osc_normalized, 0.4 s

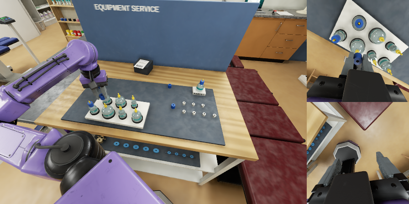R 400 -301 212, 0 0 -100, -8 -100 0, 94. L 262 504 164, 1 2 -100, 80 -60 0, 23. Base. Head 41 48. Camera 109 51 570, 51 44 -74, 65 -76 0

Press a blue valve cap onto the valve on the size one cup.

[0.000, 0.000, 0.000, 0.000, 0.000, 0.000, -1.00, -0.019, -0.019, -0.036, 0.001, -0.003, 0.004, 1.00, 0.000, 0.000, 0.000, 0.000, 0.000]
